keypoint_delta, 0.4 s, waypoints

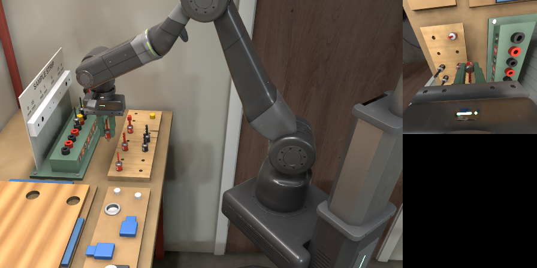R -252 655 949, 0 100 0, -100 0 1, 19. Camera 1615, 3 56 83, 100 -5 0

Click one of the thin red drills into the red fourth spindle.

R411489537480500500517500499
